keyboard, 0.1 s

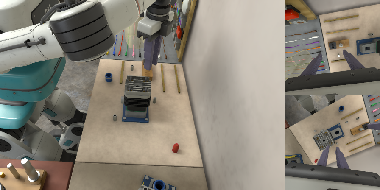R 64 433 588, 0 100 0, 56 0 83, 27. L 60 505 840, 0 100 0, -2 0 -100, 86. Base. Camera 644, 6 70 71, 100 -8 0

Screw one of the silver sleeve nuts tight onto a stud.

R> d2 w1 e8
